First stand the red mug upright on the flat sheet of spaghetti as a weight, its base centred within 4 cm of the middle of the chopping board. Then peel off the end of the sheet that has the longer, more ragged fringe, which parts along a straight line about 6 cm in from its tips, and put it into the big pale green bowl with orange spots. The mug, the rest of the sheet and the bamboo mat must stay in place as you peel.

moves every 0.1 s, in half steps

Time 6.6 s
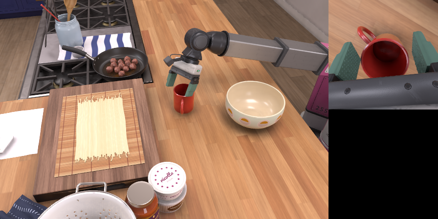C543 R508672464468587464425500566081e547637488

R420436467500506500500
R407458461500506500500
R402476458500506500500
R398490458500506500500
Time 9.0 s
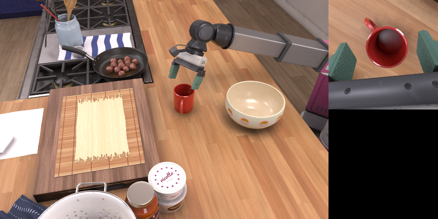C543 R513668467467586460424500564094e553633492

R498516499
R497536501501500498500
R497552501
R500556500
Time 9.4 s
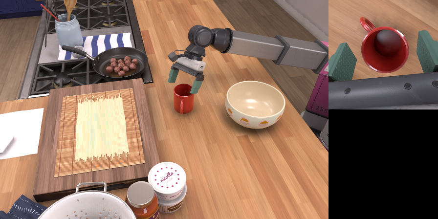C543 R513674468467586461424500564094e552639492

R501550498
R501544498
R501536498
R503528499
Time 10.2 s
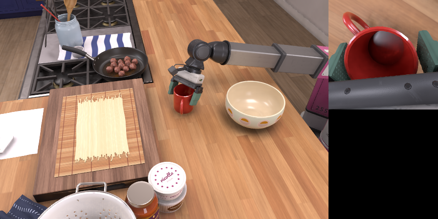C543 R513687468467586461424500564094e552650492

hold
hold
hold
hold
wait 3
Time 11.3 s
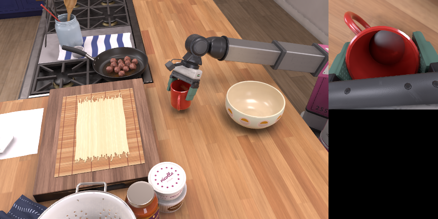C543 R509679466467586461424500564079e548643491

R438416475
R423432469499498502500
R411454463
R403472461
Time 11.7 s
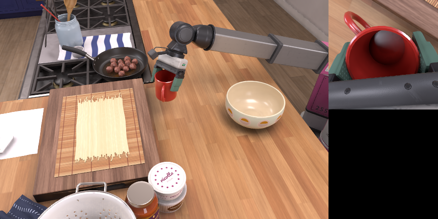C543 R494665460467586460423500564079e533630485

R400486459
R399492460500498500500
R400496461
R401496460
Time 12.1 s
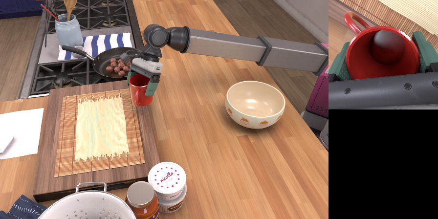C543 R472664452468586460422500563079e511629477

R401494460
R401496460
R403502461501498503500
R409510462
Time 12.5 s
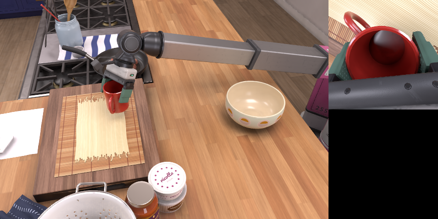C543 R451665444468586460422500563079e490629469

R422518467
R435524473
R452526480
R467520486
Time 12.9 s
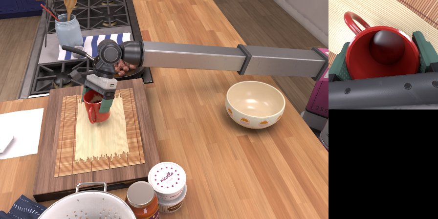C543 R436671438468586460422499562079e476634464

R484510491
hold
hold
hold
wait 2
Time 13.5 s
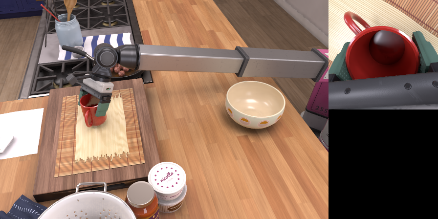C543 R434672437467586460422499562079e474635463

R503496499
R503502499
R501506498
R501506498
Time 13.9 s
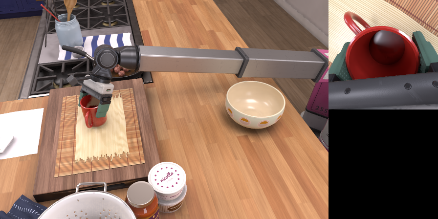C543 R434674437467586460422499562079e474636463

R503506499
R503506499
R502506501
R501496498
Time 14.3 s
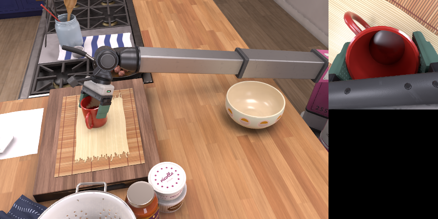C543 R434675437467586460422500562079e474638463

hold
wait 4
R503496499500500500514
hold
hold
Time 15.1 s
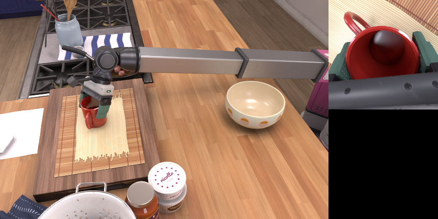C543 R434675437468586460422500562088e473638463

hold
R501492498
R501472498
R502448501500500500495
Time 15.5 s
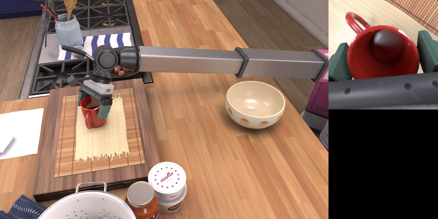C543 R434673437468586460422500562093e473636463

R506426510500496500500
R513420526502492501469
R528448557502480501500
R540488581504470502472
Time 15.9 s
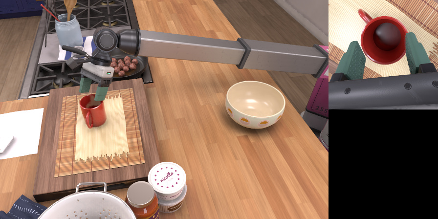C543 R437660443470586458418499557062e475624469

R544510595502464501500
R544524590502462501500
R538550573501460498497
R528572549500462496500
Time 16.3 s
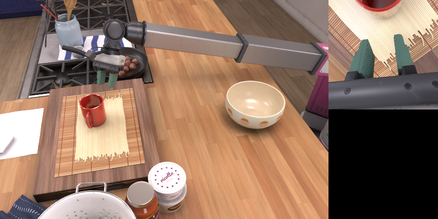C543 R445666461482586453405498532033e478629489

R517578527500470496500
R511568513499480497500
R507554504500490500500
R504542502500496500500
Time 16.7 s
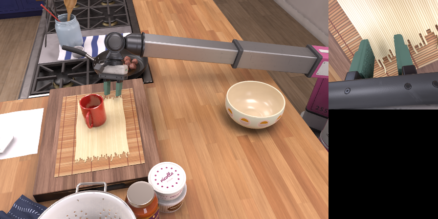C543 R448681466492586450401500517033e476643494

R501520498
hold
R501496498
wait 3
R502500496
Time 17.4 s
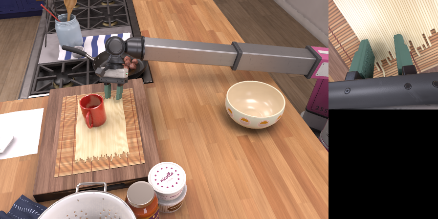C543 R448684466492586450401500516033e476646494

R503504495
R502506492
R503506495
R502508496
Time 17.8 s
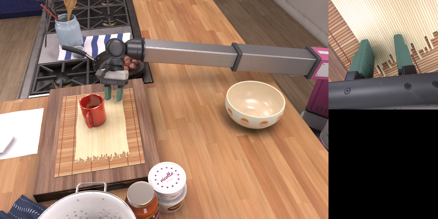C543 R448685465492586450401500516033e476647493

R501508498
R501496498
hold
hold
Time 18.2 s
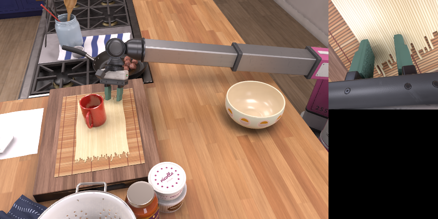C543 R448685465492586450401500516033e476647493

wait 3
R503500499
R503502499501500498490
R501502498501500498490
R501502498502500501490
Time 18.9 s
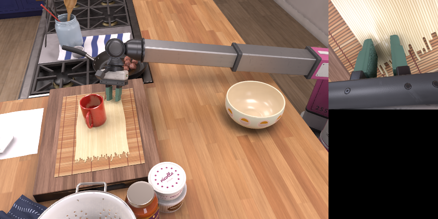C543 R448686465492587450401500516023e476647493

R503502499502500501493
hold
hold
hold
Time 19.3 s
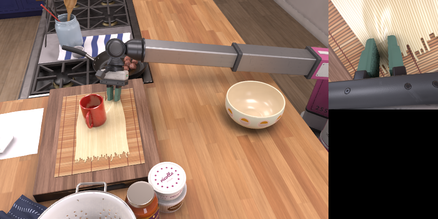C543 R448686465492587451401500516016e476647493

hold
R501502498500500500492
R501502498500500500492
R501502498500500500495
hold
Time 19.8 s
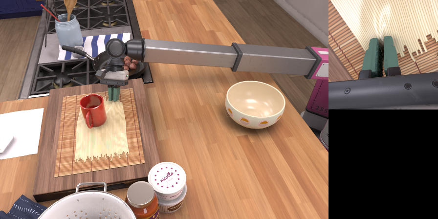C543 R448686465492587451401500516007e476647493

hold
hold
hold
R500494504
R499488511
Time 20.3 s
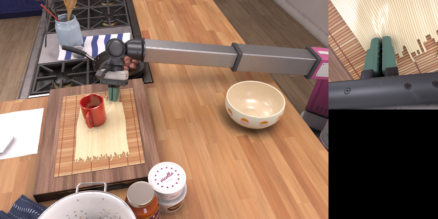C543 R448685465492587451401500516003e476647493

R499482515
R499478518499500502500
R497474519500500504500
R494468519500500504500
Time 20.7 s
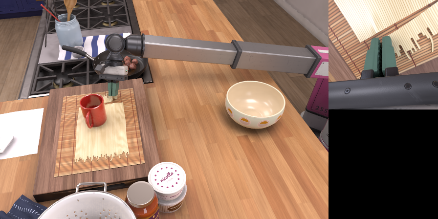C543 R447682469491586450401499516003e476644497

R491460520500500504500
R488456521500500504500
R490452518499500506500
R493454512499500506500
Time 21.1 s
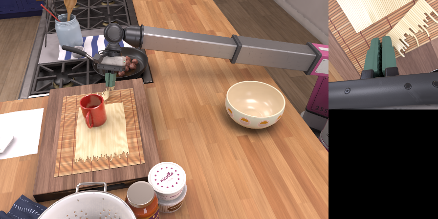C543 R445674474488586450401495516003e475636501

R497468505
hold
hold
hold
hold
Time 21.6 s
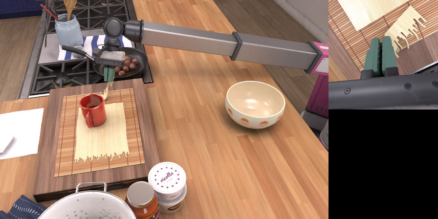C543 R444670475486585450402494516003e475633502

R503482499506502506506
R506464501512504511500
R508444502520506518500
R509434505525506521500
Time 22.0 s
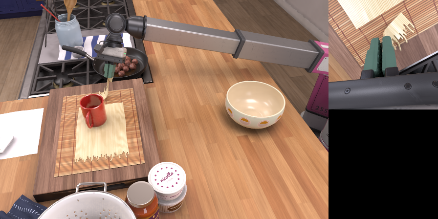C543 R445664475479588457403486518004e479627499

R511426506528506524500
R513424505529508525500
R519428503529508525500
R525434500529508525500
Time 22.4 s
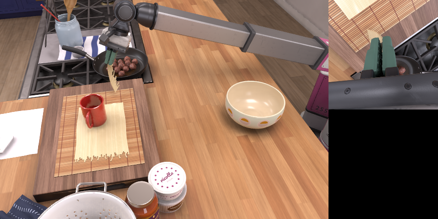C543 R447649476462590477408466518004e489612492

R540444497524506522500
R561448492516502516500
R586464485510498508500
R603478479504496500500
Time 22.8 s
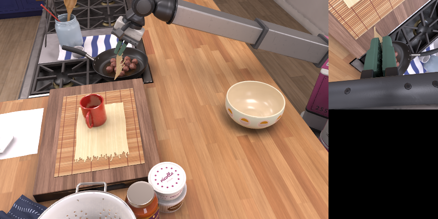C543 R459639475451587489413453514004e506605485

R612490475501494498500
R615496474499494497500
R615498474499494497500
R614496476499496497500
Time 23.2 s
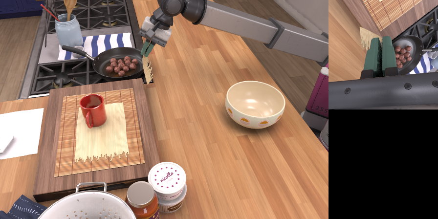C543 R483638470453587488412454510004e528604482

R614498476499496497500
R614498476499494497500
R612498475501494498500
R612498475501494498500
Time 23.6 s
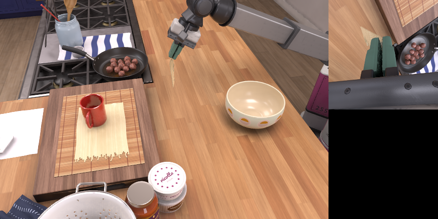C543 R506638466455588486411455507004e550605479

R612498475499494497500
R614498476499494497500
R613498477499494497500
R614500476
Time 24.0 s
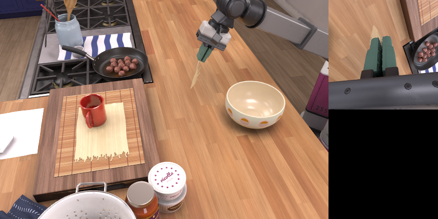C543 R530638461457589484410457504004e572606476

R613500477499496497500
R614498476501494498500
R612498475501494498500
R609500475499494497500
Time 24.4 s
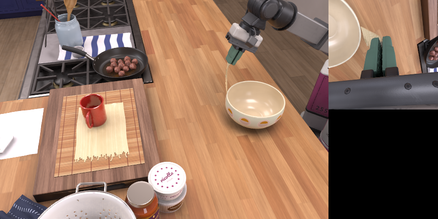C543 R553638456458589482409458501004e594607473

R604508477499494497500
R593522480499494497500
R565542485
R537558491
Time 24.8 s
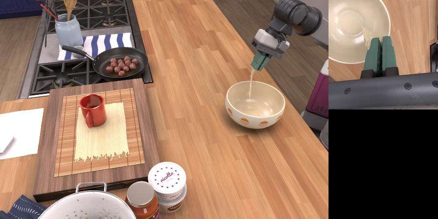C543 R572643452460590481409459498004e611612471

R517564493
R509556496
R505532498
hold
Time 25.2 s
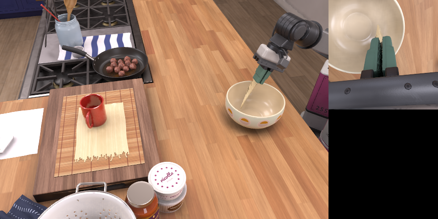C543 R575654451460590480409459498004e614622471

R500500500
hold
hold
hold
